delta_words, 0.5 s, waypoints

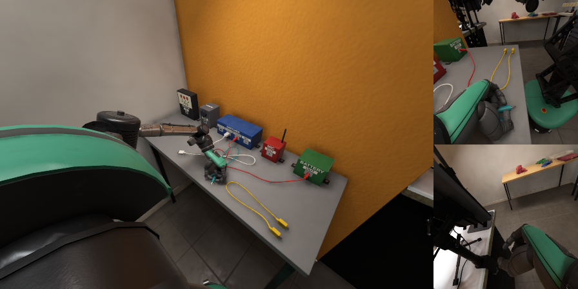R 696 312 67, 62 63 47, 50 15 -86, 10, tips 15 29 124, 15 65 125, 7 44 74, -10 40 66, -21 39 60. L -31 552 419, -19 87 -45, -93 -1 37, 5, tips 17 -31 106, 18 -58 108, 6 -44 74, -10 -40 66, -21 -39 59. Base. Head 43 38. Camera 552, -2 64 77, 100 3 0

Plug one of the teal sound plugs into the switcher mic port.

R away 2 tipaway 0 open 1t500500500i500499500m500500500r500500500l500500500 L left 1 down 5 away 1 tipnear 1 close 3t501499500i500506500m500500500r500500500l500500499 B500500500
